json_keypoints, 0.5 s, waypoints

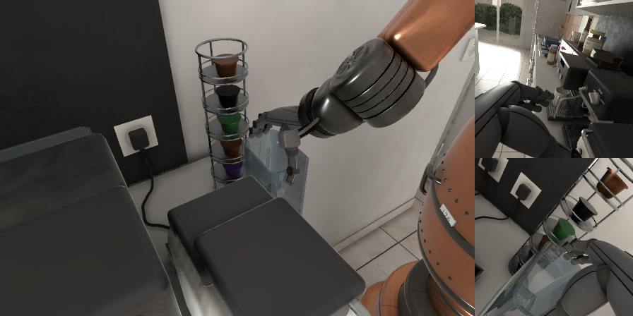R 512 131 1098, 20 3 -98, 65 -75 11, 81, tips 14 -15 99, 18 99 98, 3 99 99, -11 100 96. L 338 463 1247, 76 -45 -47, -51 -86 0, 81, tips 13 10 103, 18 -89 104, 3 -89 105, -11 -90 102. Camera 452 526 1425, 22 -74 -63, -97 -25 -4
{"right": {"points": [488.2, 126.5, 1215.3, 479.5, 168.4, 1092.4, 545.0, 92.9, 1103.2], "thumb": [14.1, -15.1, 99.5], "index": [17.6, 99.3, 98.1], "middle": [3.0, 98.6, 99.3], "ring": [-10.7, 99.9, 95.7]}, "left": {"points": [246.9, 516.8, 1302.6, 312.6, 419.4, 1246.6, 363.9, 506.0, 1246.6], "thumb": [12.6, 10.3, 103.3], "index": [17.8, -89.0, 104.3], "middle": [3.3, -89.5, 105.3], "ring": [-10.6, -90.1, 102.1]}}

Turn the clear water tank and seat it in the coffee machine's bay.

{"right": {"points": [487.0, 127.6, 1240.6, 476.4, 169.0, 1117.7, 544.4, 95.7, 1128.3], "thumb": [12.3, 10.7, 105.4], "index": [16.8, 75.8, 105.1], "middle": [4.1, 85.8, 102.1], "ring": [-10.0, 94.8, 97.9]}, "left": {"points": [247.2, 517.3, 1302.5, 312.8, 419.9, 1246.5, 364.1, 506.4, 1246.4]}}
